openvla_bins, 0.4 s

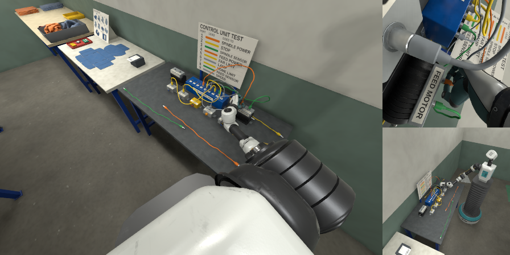R 353 -170 862, 92 -12 38, -31 -81 49, 2, tips 15 35 105, 19 59 107, 6 45 62, -10 43 56, -22 41 51. Base. Head -33 55. Camera 730, 0 -57 -82

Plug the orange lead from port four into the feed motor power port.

127 127 127 128 128 128 1 127 128 127 128 128 128 128 128 128 128 129 127 128 128 128 128 128 128 128 128
